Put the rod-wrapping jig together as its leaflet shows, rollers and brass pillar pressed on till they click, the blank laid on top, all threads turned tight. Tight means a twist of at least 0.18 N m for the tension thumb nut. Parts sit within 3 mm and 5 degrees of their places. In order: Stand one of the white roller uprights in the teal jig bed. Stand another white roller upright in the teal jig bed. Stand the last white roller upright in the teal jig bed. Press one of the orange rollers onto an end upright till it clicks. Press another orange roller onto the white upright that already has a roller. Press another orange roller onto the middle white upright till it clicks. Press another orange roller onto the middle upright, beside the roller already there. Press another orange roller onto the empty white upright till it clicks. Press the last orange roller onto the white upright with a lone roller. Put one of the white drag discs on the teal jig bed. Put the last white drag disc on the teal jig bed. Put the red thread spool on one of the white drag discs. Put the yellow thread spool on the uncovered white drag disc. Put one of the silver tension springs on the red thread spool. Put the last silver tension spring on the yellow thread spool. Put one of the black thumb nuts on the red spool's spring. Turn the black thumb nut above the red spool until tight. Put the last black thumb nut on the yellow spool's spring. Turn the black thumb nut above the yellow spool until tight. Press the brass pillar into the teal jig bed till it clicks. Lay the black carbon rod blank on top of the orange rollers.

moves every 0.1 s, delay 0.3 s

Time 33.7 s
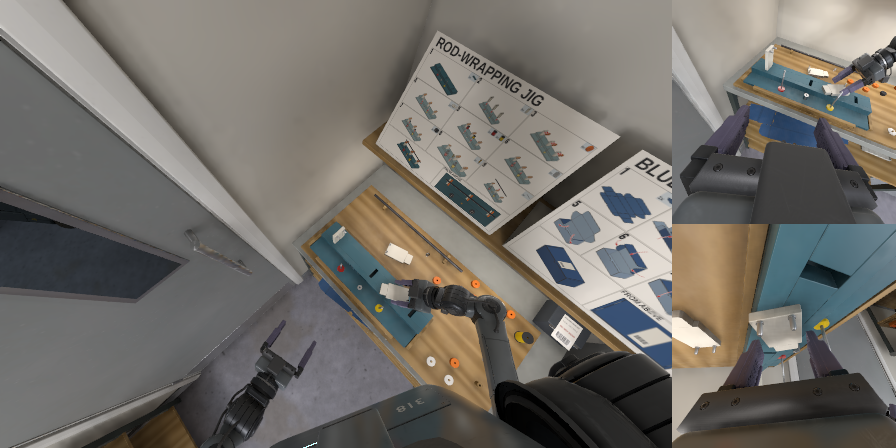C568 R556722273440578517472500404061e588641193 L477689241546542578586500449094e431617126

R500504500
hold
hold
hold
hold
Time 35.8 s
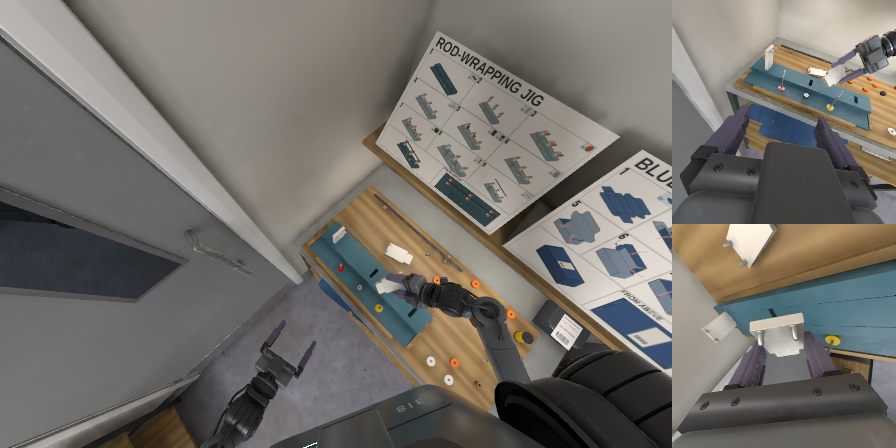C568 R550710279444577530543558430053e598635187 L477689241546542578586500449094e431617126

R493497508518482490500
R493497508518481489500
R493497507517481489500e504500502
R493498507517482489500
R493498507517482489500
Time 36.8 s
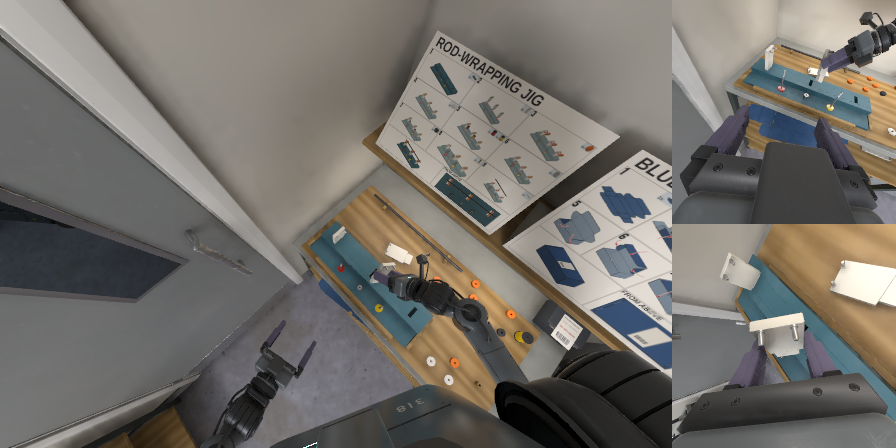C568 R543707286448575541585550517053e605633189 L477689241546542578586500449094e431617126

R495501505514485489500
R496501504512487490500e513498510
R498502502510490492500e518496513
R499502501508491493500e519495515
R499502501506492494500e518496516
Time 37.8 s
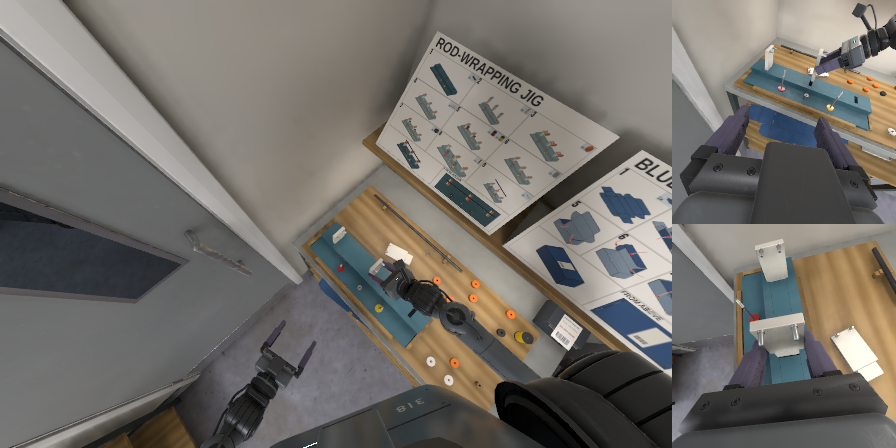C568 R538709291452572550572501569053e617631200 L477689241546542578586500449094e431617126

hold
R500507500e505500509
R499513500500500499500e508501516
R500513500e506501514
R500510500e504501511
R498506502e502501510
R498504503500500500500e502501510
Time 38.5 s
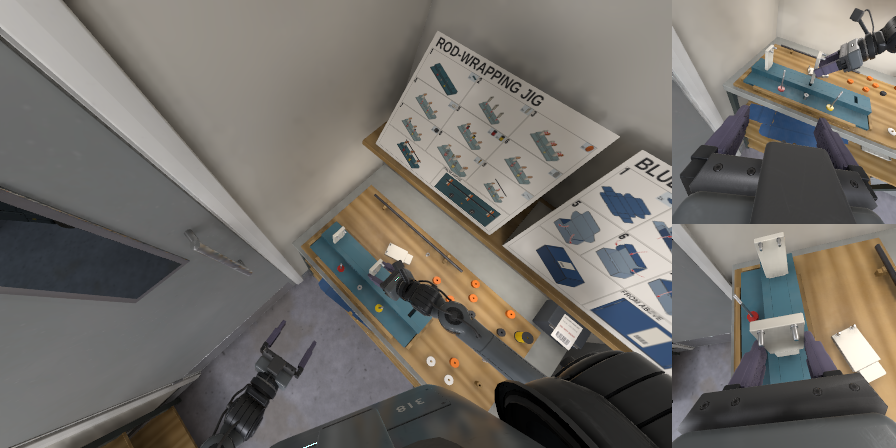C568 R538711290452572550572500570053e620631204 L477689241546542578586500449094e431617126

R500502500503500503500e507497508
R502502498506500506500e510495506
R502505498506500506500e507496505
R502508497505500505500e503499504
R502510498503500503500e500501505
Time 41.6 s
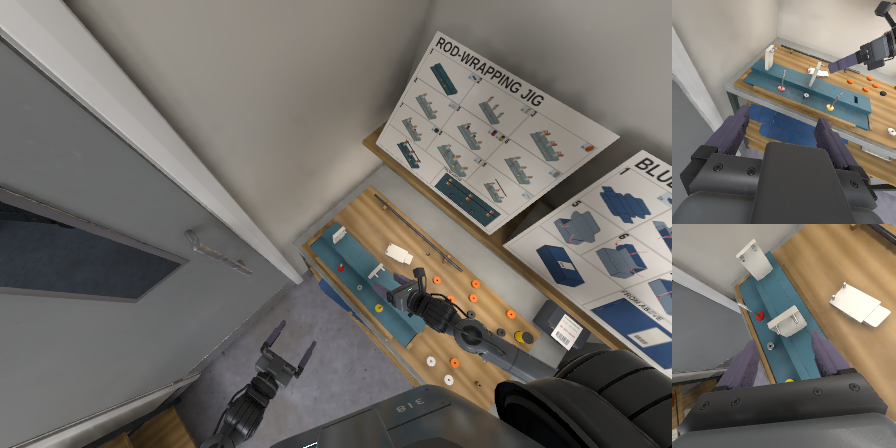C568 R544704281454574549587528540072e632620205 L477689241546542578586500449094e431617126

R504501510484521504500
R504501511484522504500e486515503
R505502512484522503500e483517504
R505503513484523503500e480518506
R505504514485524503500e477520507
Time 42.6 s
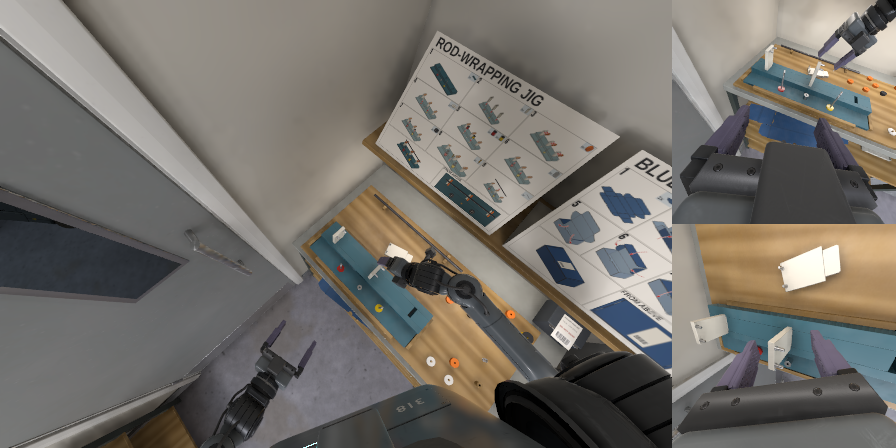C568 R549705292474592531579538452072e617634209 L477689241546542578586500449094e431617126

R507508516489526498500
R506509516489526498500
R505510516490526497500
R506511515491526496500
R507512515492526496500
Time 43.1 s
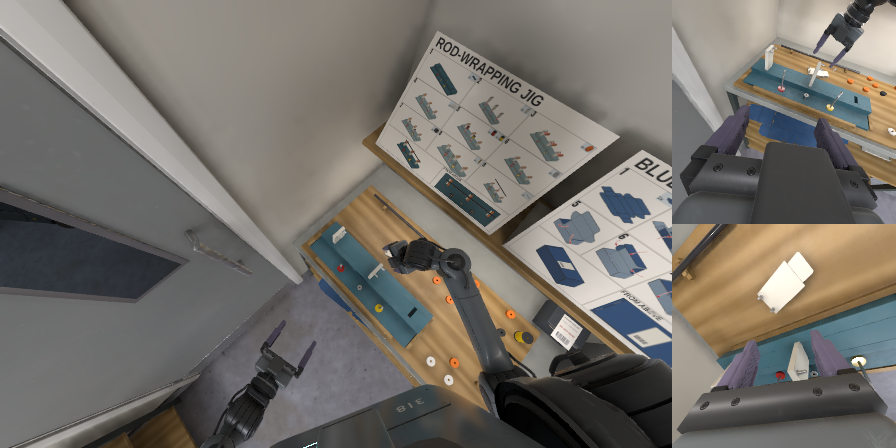C568 R553709302488598518541521411072e593646215 L477689241546542578586500449094e431617126

R507513515493526495500
R506515515494526494500
R506519513495526493500
R505522511495525493500
R504522508496522494500
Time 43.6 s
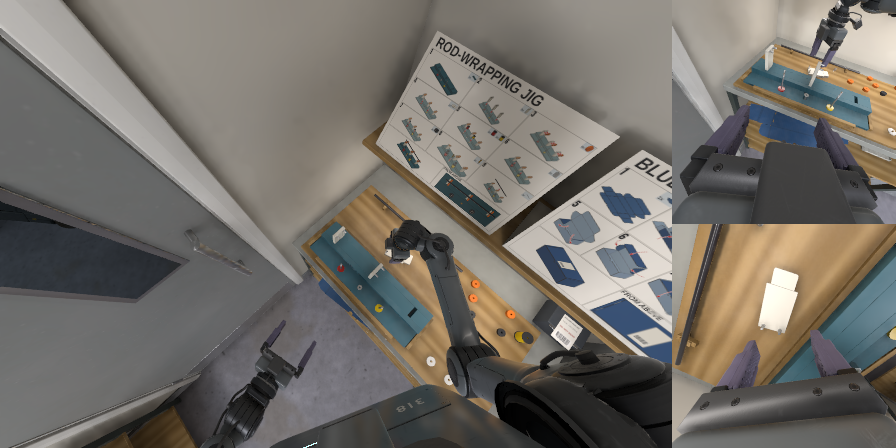C568 R556716310501600504493504400072e579650225 L477689241546542578586500449094e431617126

R502520506498518495500
R501512502499510497500
R501504500
hold
hold
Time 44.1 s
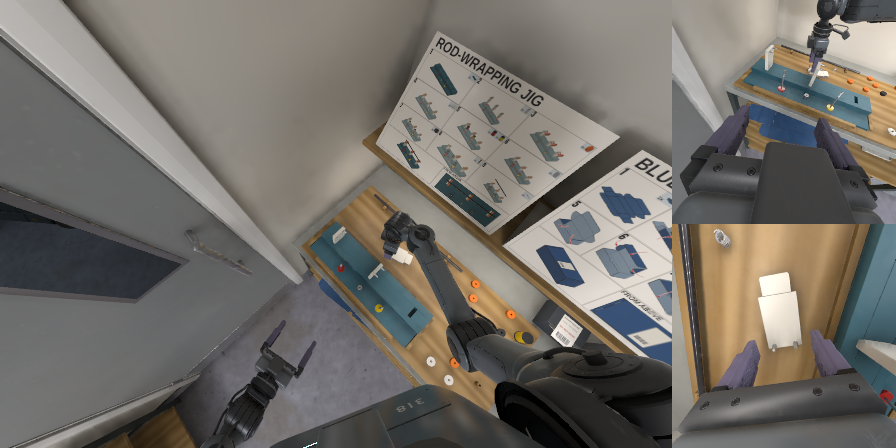C568 R558728315512599493453500412072e581649238 L477689241546542578586500449094e431617126

R499507501
R498514501
R499515501
R499512500500500500470
R500507500
R500502500
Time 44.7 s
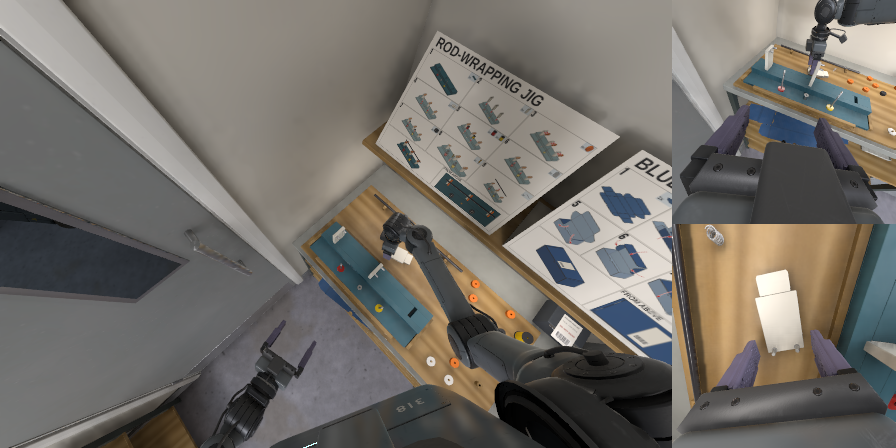C568 R558730315512599493453500412072e582649241 L477689241546542578586500449094e431617126

hold
hold
hold
R500498500
R500490500
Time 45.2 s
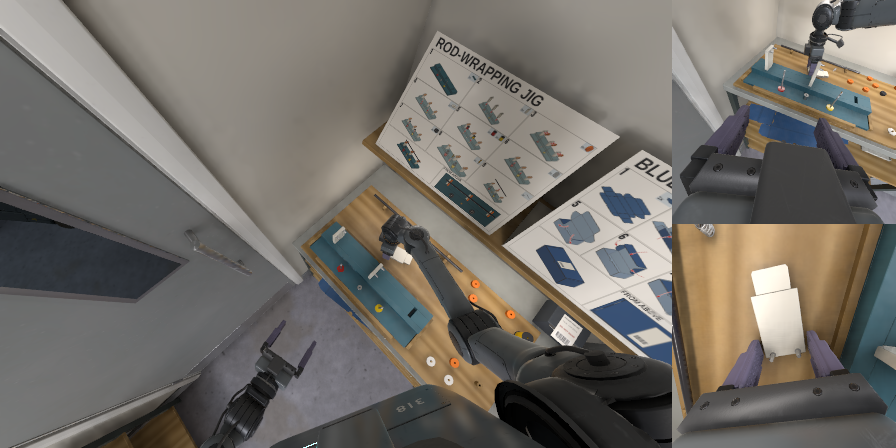C568 R557734315512599493453500412062e582649242 L477689241546542578586500449094e431617126

R500480499501501501500
R501471494506502506500
R502465486511503511500
R505466475515504515500
R507468467517505517500
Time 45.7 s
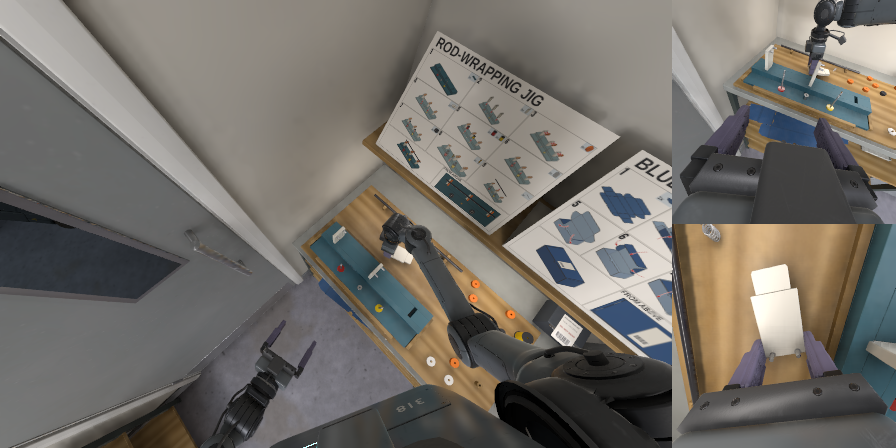C568 R557730315511599494452500412053e582649239 L477689241546542578586500449094e431617126

R509472462517505518500
R510476461517505518500e479481435
R509480459517505519500e507475440
R509482457517504521500e522469441
R508483457516503522500e520465446
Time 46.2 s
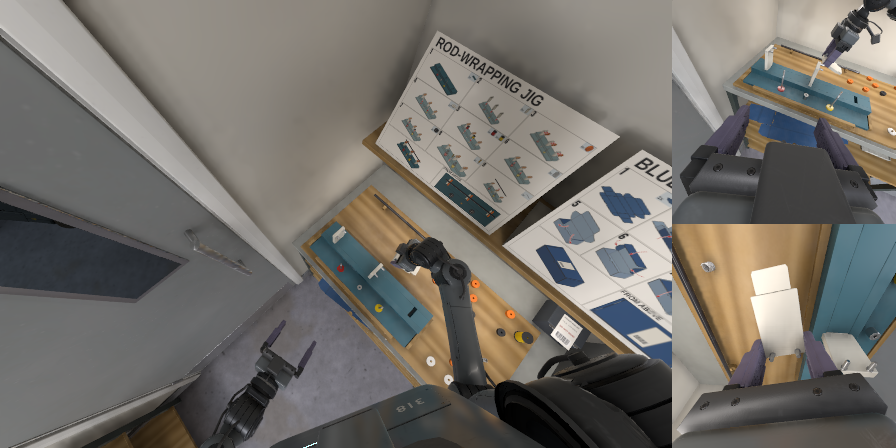C568 R560712301484596522444509418053e573647204 L477689241546542578586500449094e431617126

R507485458516503522500e509466456
R507488460516503521500
R508490460515503521500
R507492464514502522500
R507495469514502521500
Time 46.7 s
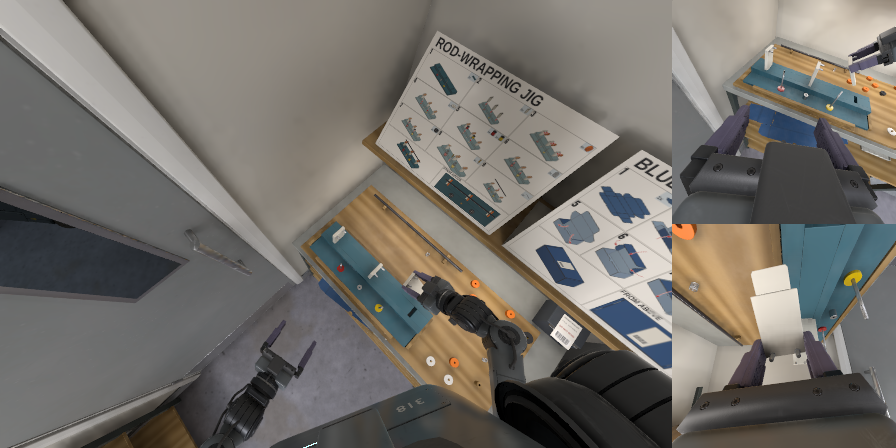C569 R562706277454572552433510426053e575634173 L474693241547542578586500448094e427620126

R505499479511502517500
R503502489508501512500
R501501496505500507500
hold
hold
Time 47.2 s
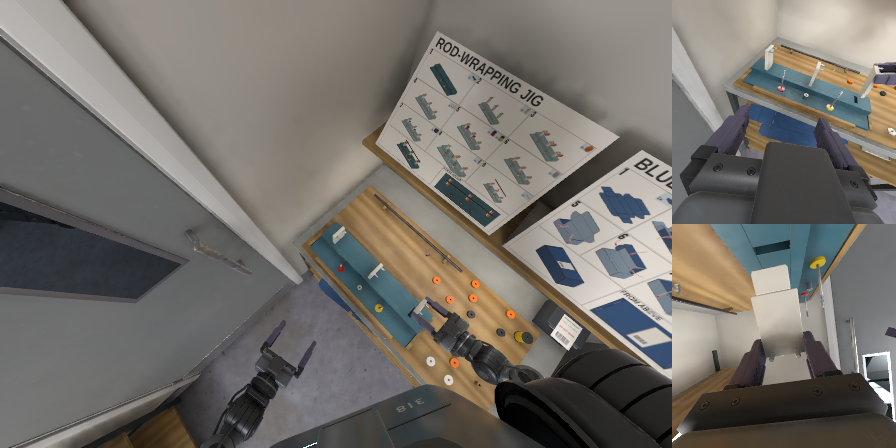C568 R569699260436538567428503430053e583624168 L477689241546542578586500449094e431617126

R499501500
hold
hold
R501506500501500501500
R501513500
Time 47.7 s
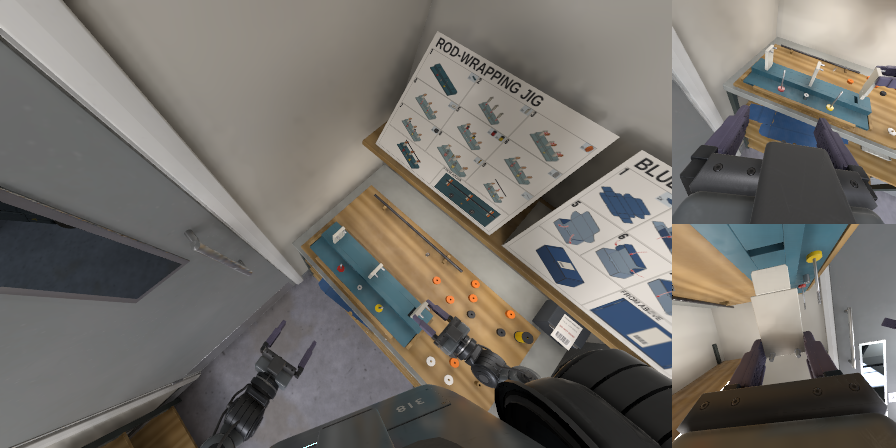C568 R569699258433528569428500431053e586625169 L477689241546542578586500449094e431617126

R501513500
R500510500
R499506501
R497503503
R496503504
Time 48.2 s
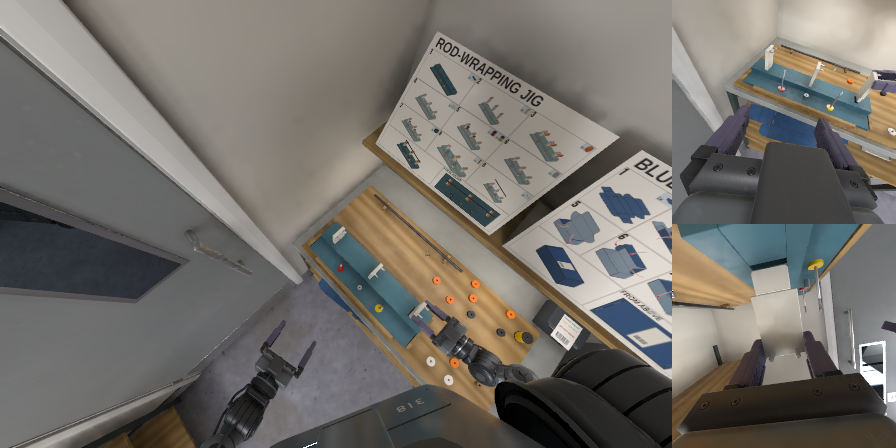C568 R570704258433527569428500431053e588627172 L477689241546542578586500449094e431617126

R496503503
R499501500503500503500
R502501497506500505500
R504501496507500506500
R505501496506500505500
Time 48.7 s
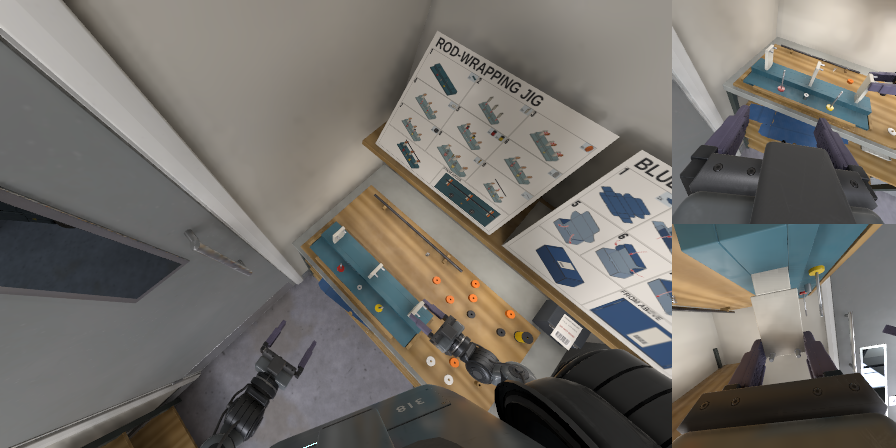C568 R569705259433528569428500431053e588628173 L477689241546542578586500449094e431617126

R503501498503500503500
hold
hold
hold
R501504499501500500500
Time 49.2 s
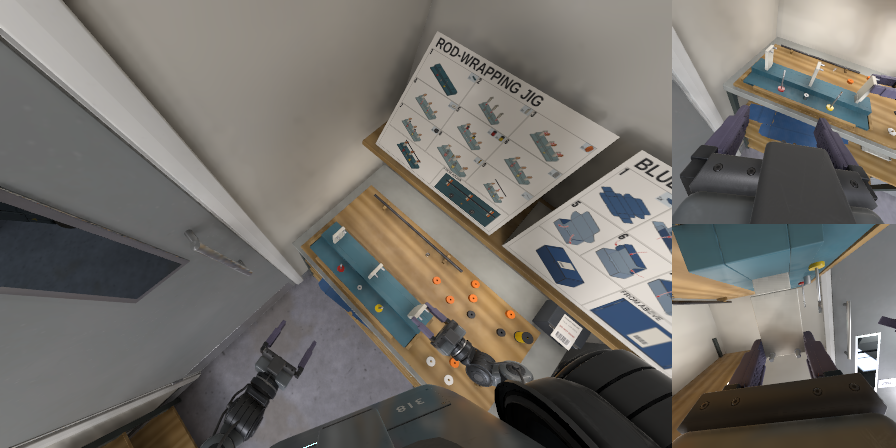C568 R571706257432516571428500431053e594630178 L477689241546542578586500449094e431617126

R501508499e512502507
R501510499501500501500e514501508
R501509499e511502508
R501505500
hold
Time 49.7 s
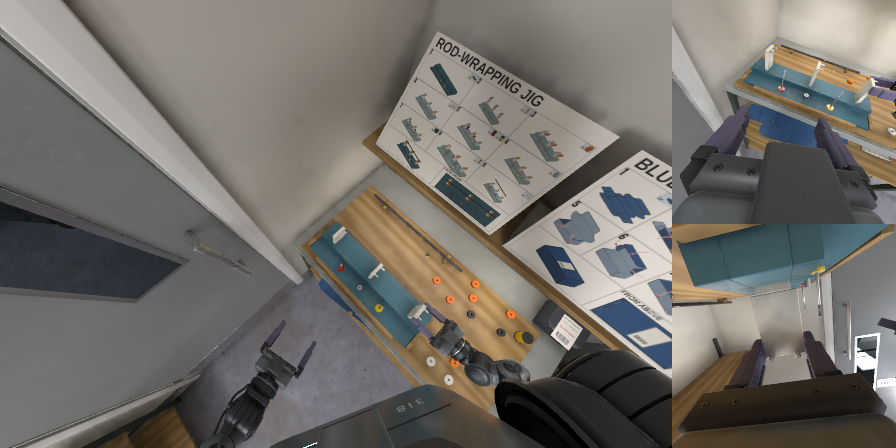C568 R571708257431514571428501431053e597631180 L477689241546542578586500449094e431617126

hold
hold
R500503500499500499515
hold
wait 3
R500500500500500500500
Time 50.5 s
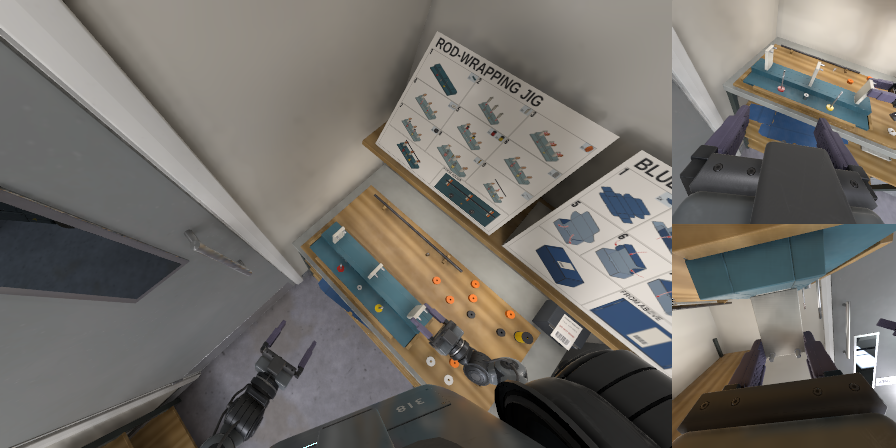C568 R571710257431513571428500430053e599631182 L477689241546542578586500449094e431617126

R503498497
R508495492
R512491488
R513488487
R512486487
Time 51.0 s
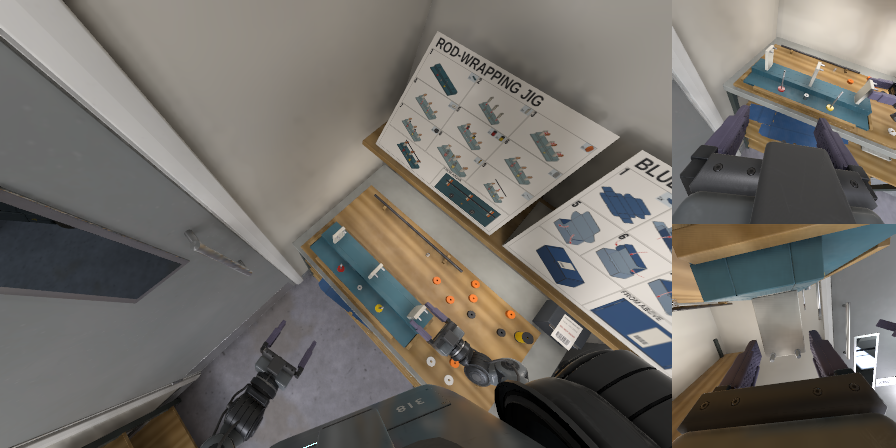C568 R572710256431513571428500431068e600631182 L477689241546542578586500449094e431617126

R510484488
R507488492
R503495496
hold
R500500500
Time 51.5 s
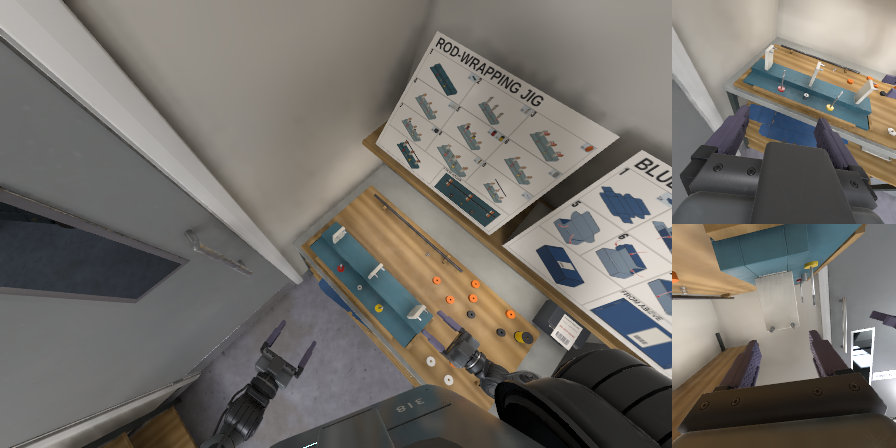C568 R579703249431514571428500431068e602625176 L477689241546542578586500449094e431617126

hold
B499503496
B498513484
B497527467
B495539452
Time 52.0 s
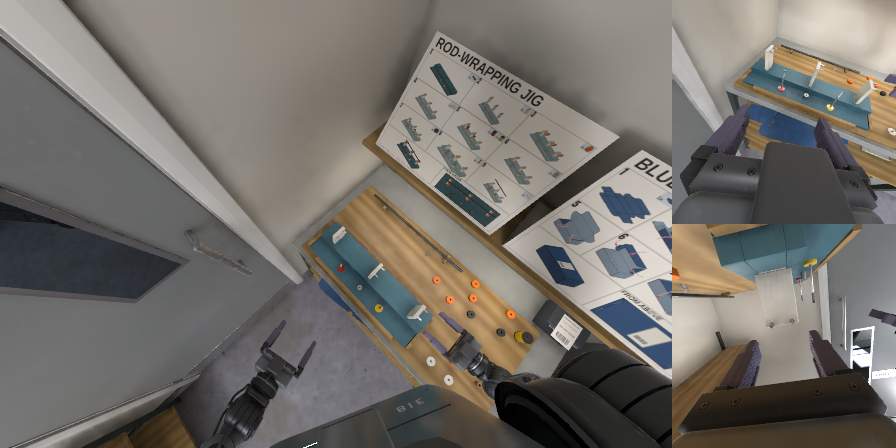C568 R579702248431514571428500431068e603624175 L477689241546542578586500449094e431617126

B494548442
B494552436
R499500501 B495552436
B495547442
B495539452
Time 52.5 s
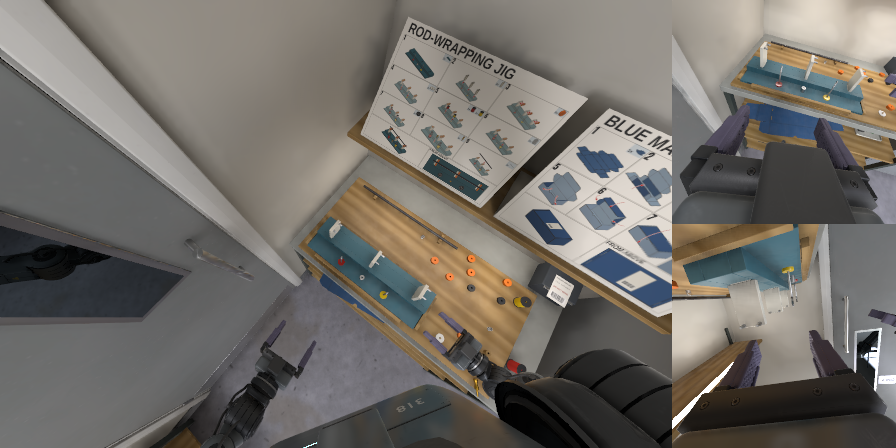C569 R576702243433514573426500433068e600624173 L474690239548542577585500447094e429617124

B497528466
B499514482
hold
hold
hold
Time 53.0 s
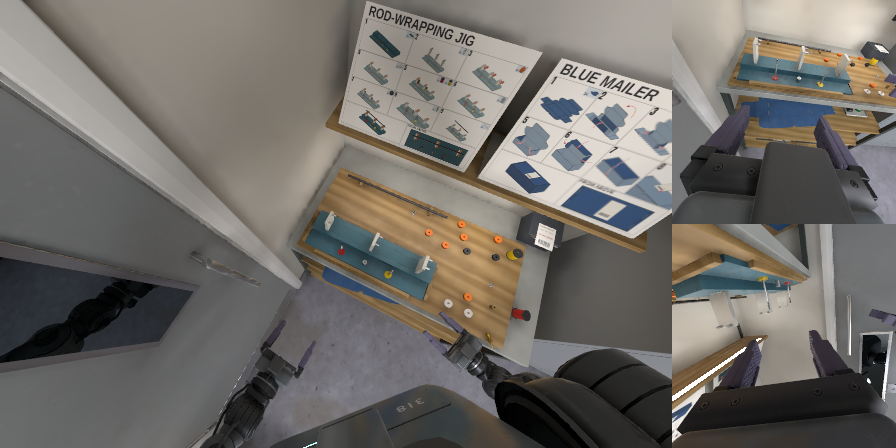C570 R571703244434514574425500434068e593625171 L469690241549542576584500446094e420618128

hold
hold
hold
R502498503504500493478
R503497507508501486500
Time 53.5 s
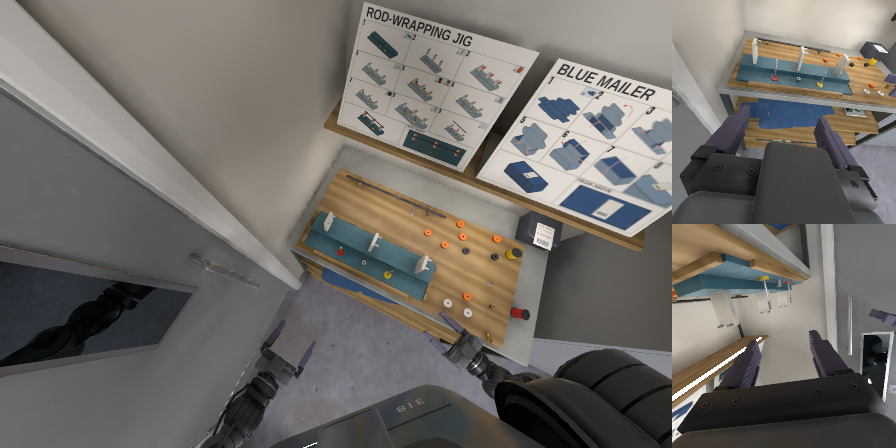C570 R572703245434514574426500433068e593625171 L470690241549542576584500446094e420618128

R505497512511501480500
R507498516513500477500
R510499521513500475500
R512500524513499474500
R512501525513498475500
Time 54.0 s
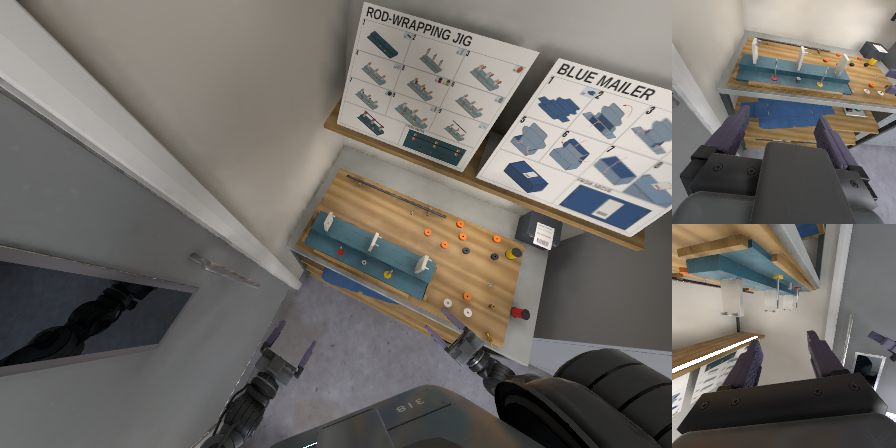C570 R573702248437518576428522435063e590623168 L470690241549542576584500446094e420618128

R513502526512498474500
R513502528511498474500e496504502
R513503528510497474500e497506504
R513504529510497474500e501505506
R514503529510496474500e504504507
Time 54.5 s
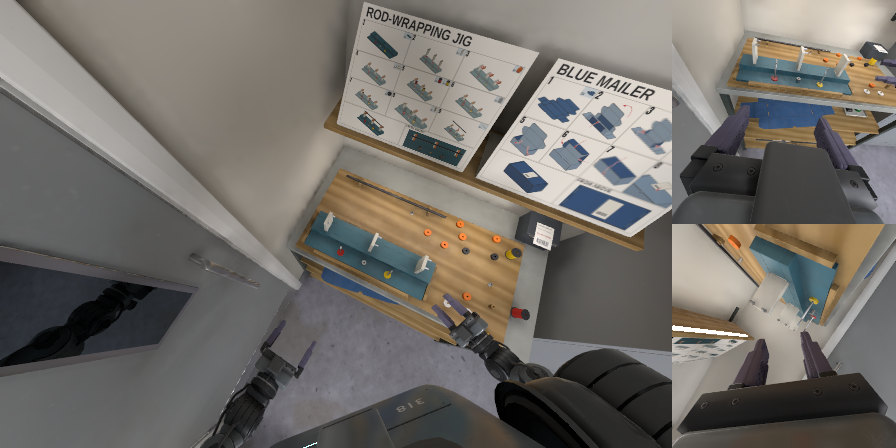C570 R581703263448530580456571445046e589622166 L470690241549542576584500446094e420618128

R514504529509495473500
R514505529508495473500
R514506529507495473500
R514506529506494473500
R514506529506493473500
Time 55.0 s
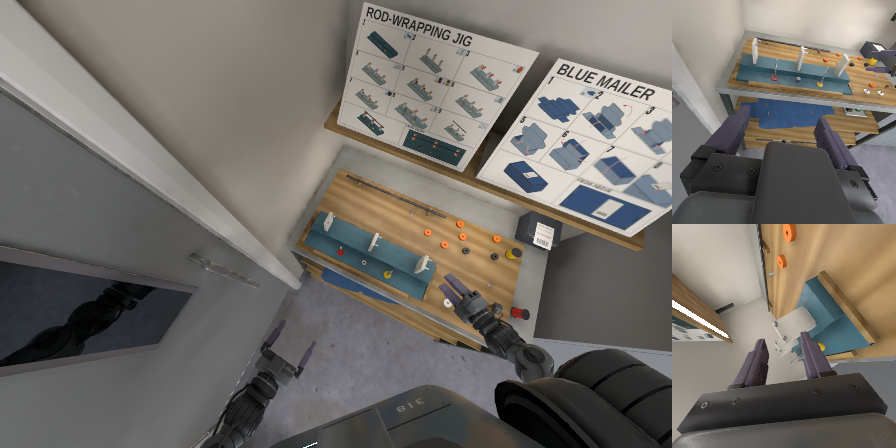C570 R589705279460540582503590458046e591626170 L470690241549542576584500446094e420618128

R514506529505493473500
R514507528504492473500
R513508528504492473500e509508519
R513509528504491473500e508508520
R512509527502491474500e510507521
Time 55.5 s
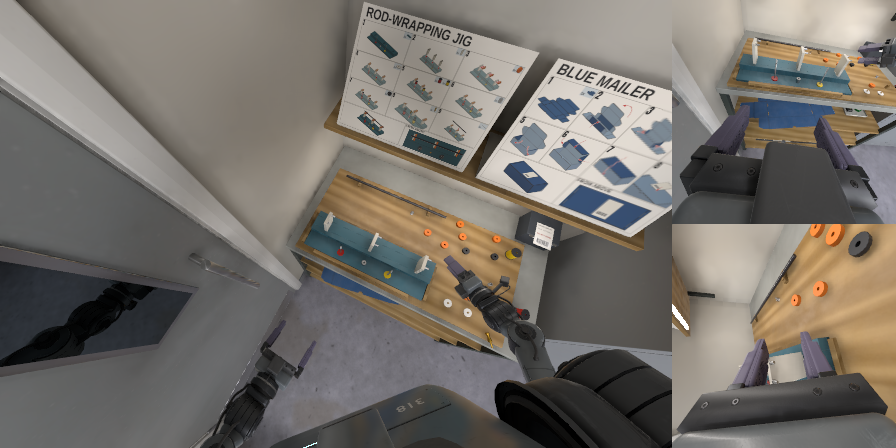C570 R597708295473550582554579470046e597629178 L470690241549542576584500446094e420618128

R513510525501491473500
R512511524501490473500
R510513522500489474500
R509514519500489474500
R507514513499491477500
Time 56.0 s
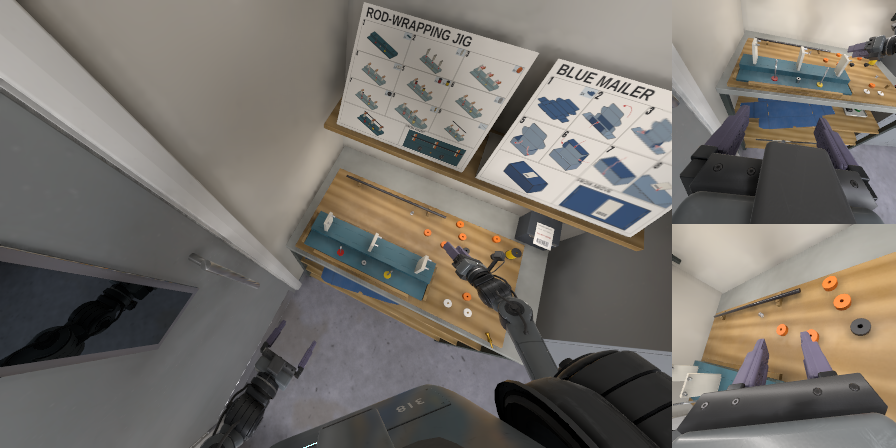C570 R605714310486558581590541486046e603633189 L470690241549542576584500446094e420618128

R504513508499493482500
R502508504499495490500
hold
R500500499500500500500
hold
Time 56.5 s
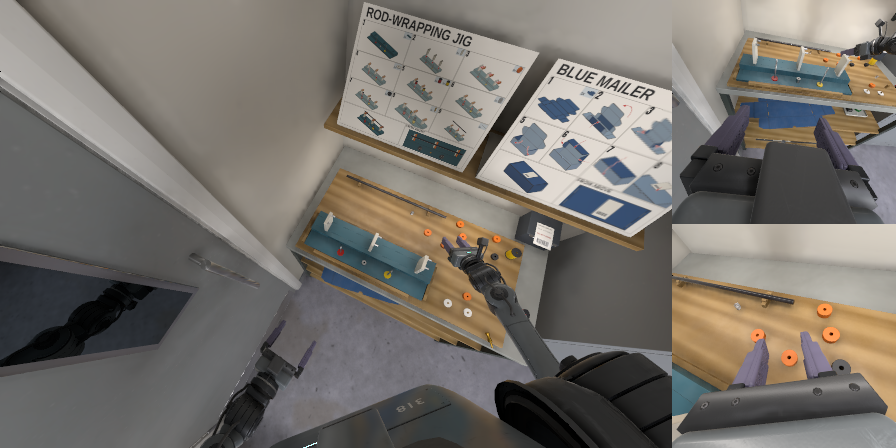C570 R609721318497563578600501503046e608635200 L470690241549542576584500446094e420618128

R499502500
R499511501e493506504
R498521501
R498522500
R500519500
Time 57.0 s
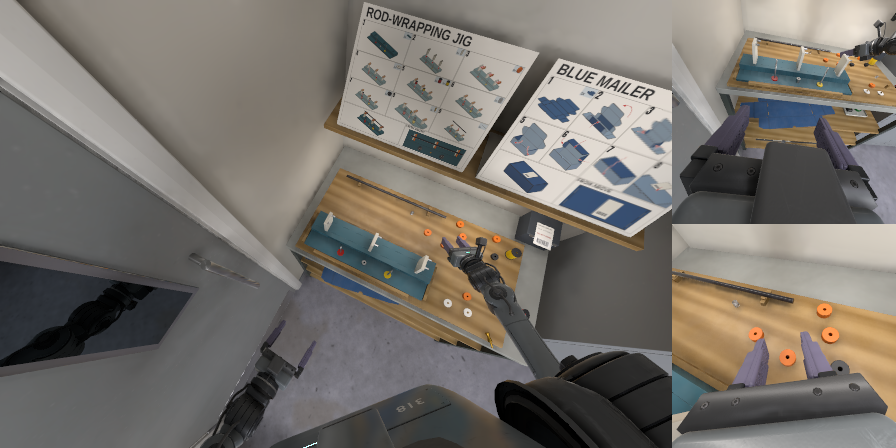C570 R609722318497563578600500504046e608635201 L470690241549542576584500446094e420618128

R500516500
R499512500500500500471
R500506500
hold
R500500500
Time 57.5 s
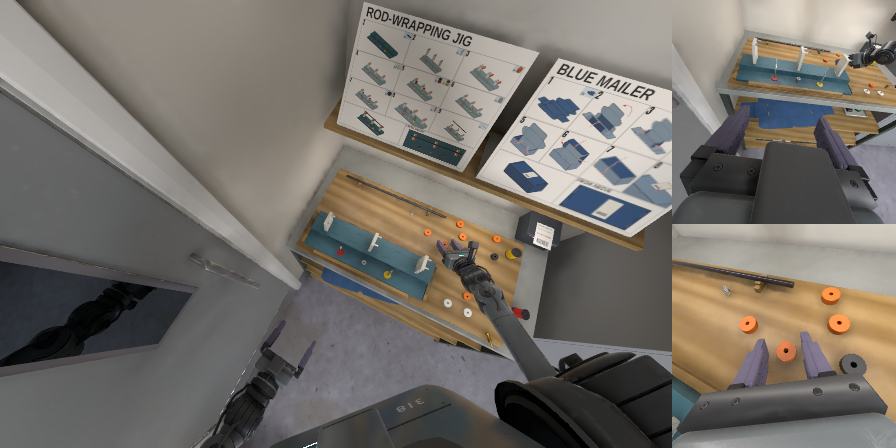C570 R608733318497563578600500504046e604639206 L470690241549542576584500446094e420618128

hold
hold
R500498499
R500490499
R498480499500501502500
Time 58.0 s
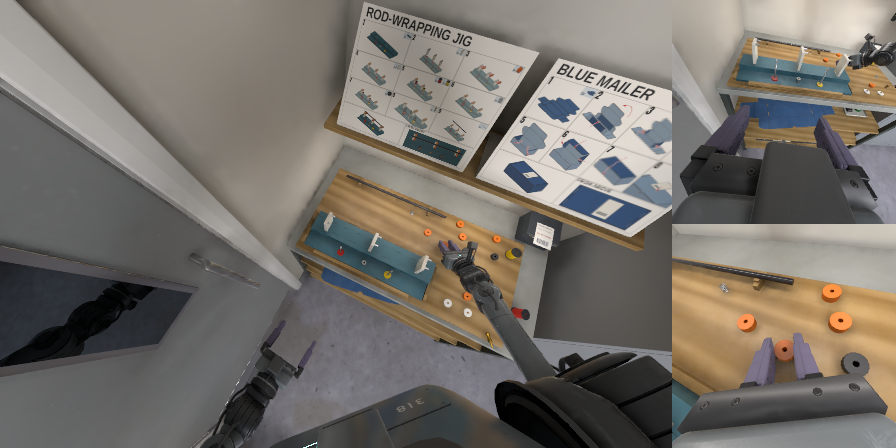C570 R608733318497563578600500504028e604639207 L470690241549542576584500446094e420618128

R490476496498504508500e501494482
R480477492496507514500e495496479
R468477491493510519500e491499481
R460477495492512522500e487502485
R456478500492513523500e483506491
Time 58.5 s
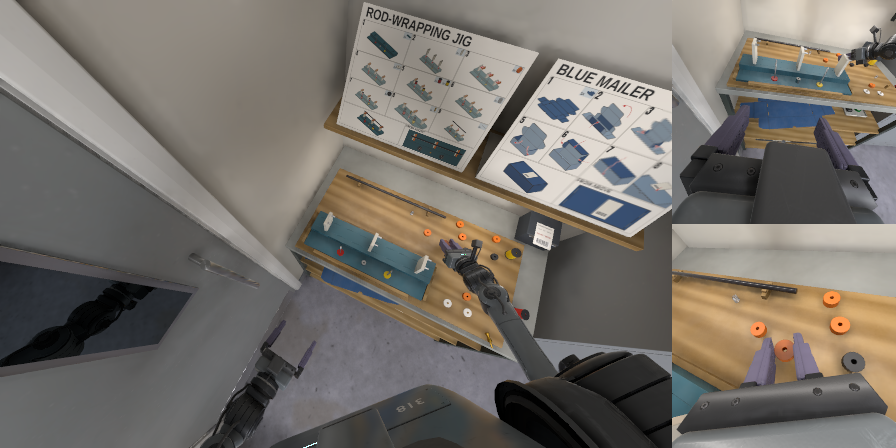C570 R605725316495564577600509499028e605637202 L470690241549542576584500446094e420618128

R455480502491513524500e480508497
R454482504490513523500e478510502
R453483507489513522500e476512507
R452484508488514522500e474514510
R453485509488514521500e472514513
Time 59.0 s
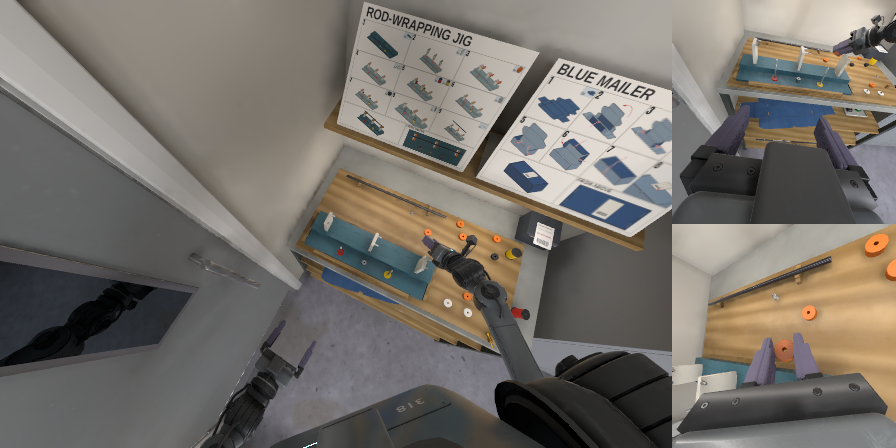C570 R582713316483570569584547473028e597639195 L470690241549542576584500446094e420618128

R453487509487514520500e469513516
R452488510486515520500e467512519
R453489510486515520500e465512520
R454489510486515519500e462510522
R454490511485515518500e460507524
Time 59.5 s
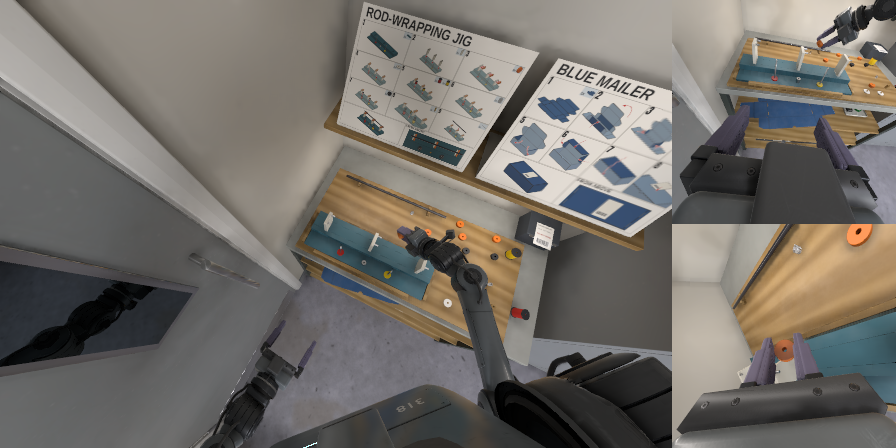C570 R559705320472575560552564444028e581646201 L470690241549542576584500446094e420618128

R455492512484515517500e459504525
R457494511483515517500e461502526
R457495510482516516500e471500526
R459496511482516515500e481499527
R462498511482516515500e488499528
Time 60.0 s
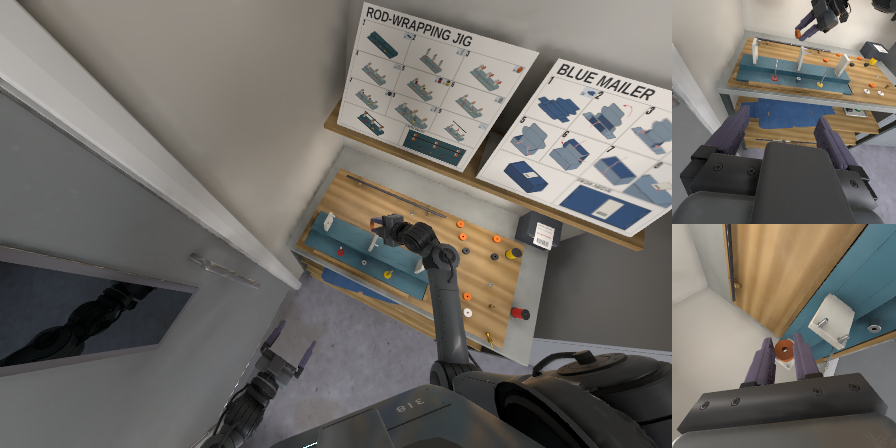C570 R530699328459577548504554416028e560651214 L470690241549542577584500446094e420618128

R466501510482516514500e488498527
R471504508482515512500e489497526
R478507506484512510500e490497521
R488509504488509508500e495497515
R495506501493506505500e501499509
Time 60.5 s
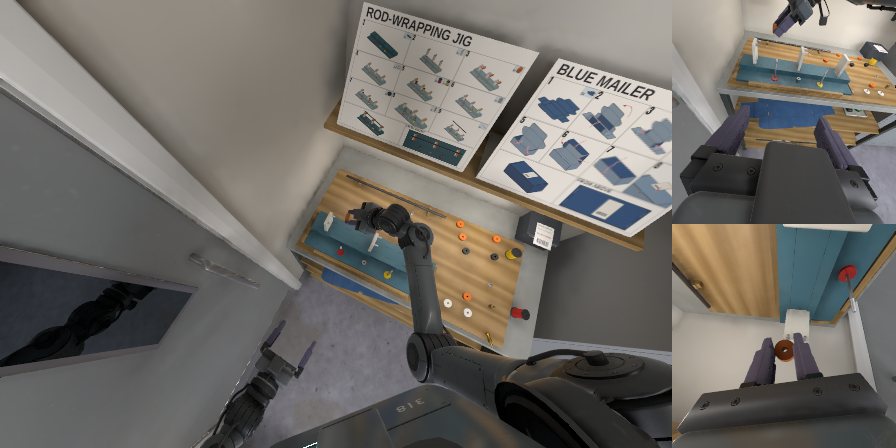C570 R509699334449578535465519408028e550650229 L470690241549542577584500446094e420618128

R499502500497503502500e504500504
hold
hold
hold
R500510501
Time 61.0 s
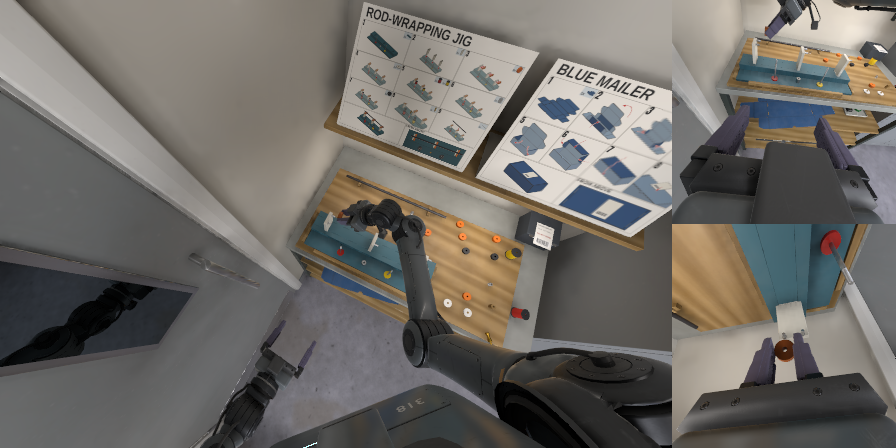C570 R504702335444578530453500412028e548649236 L470690241549542576584500446094e420618128

R500519501
R499520501
R498516501
R497510502
R496505502
R494502502
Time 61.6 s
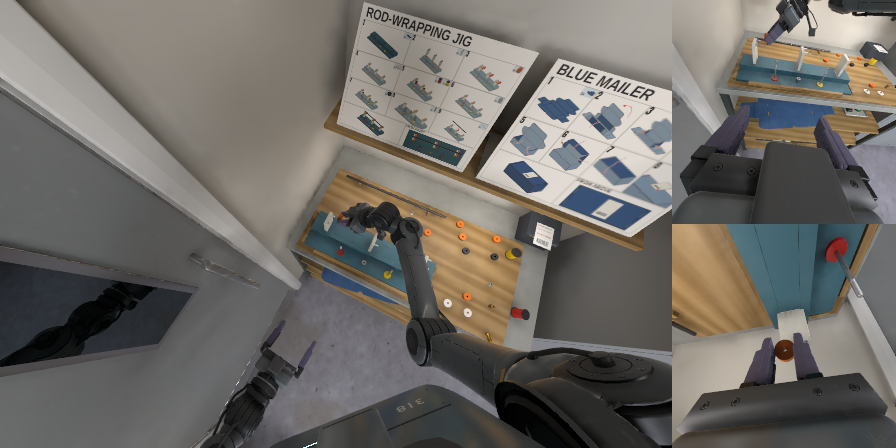C570 R504708336444577530453500412028e550650237 L470690241549542576584500446094e420618128

R494500503
R495499503
R496499503
R495500502
R495500501
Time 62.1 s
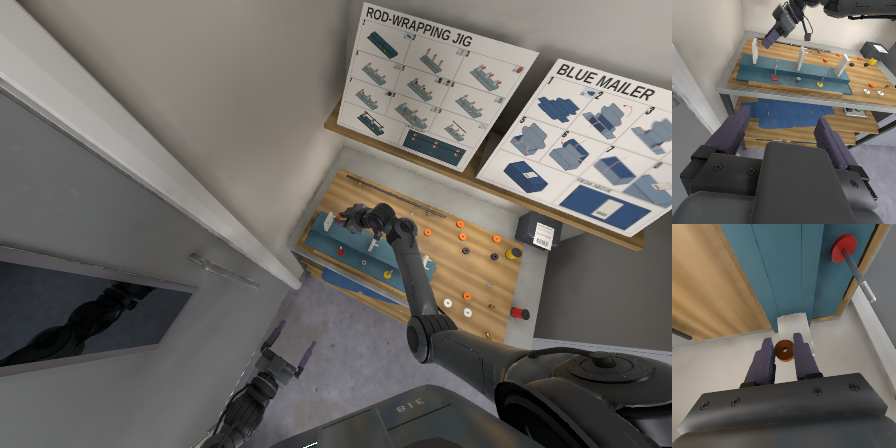C570 R502711337444578530453500412028e551649239 L470690241549542576584500446094e420618128

R494499502
R493500504
R495500504
R499500501
hold
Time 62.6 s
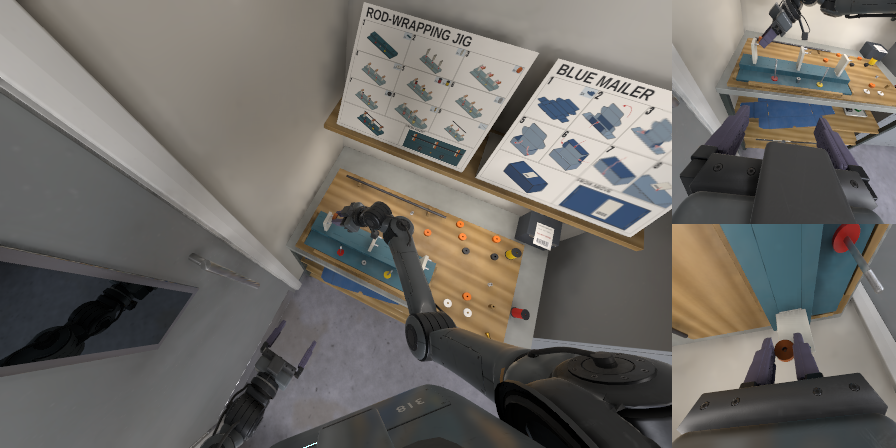C570 R499711338444578530453500412028e550649240 L470691241549542576584500446094e420618128

hold
R495499502499500498500
R490498504498500496500
R486497505498500496500
R482496507
